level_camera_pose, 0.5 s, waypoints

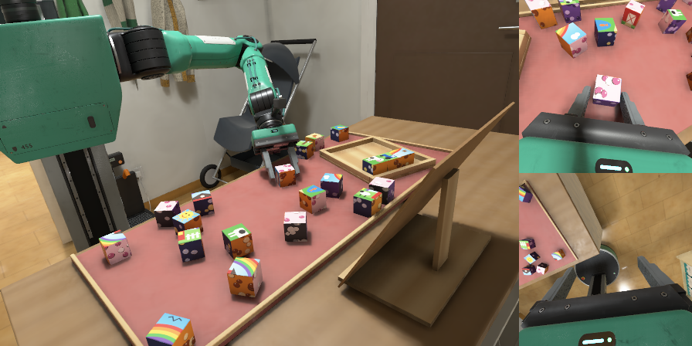R -501 55 373, 0 100 0, -89 0 -46, 110. L 22 355 782, 16 69 -71, -98 0 -21, 52. Base. Camera 385, -4 41 91, 99 11 0
R375514343500600500411500454110 L505589445516569429402500479052 B500500500

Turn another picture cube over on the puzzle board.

L506587443506596474402501479052
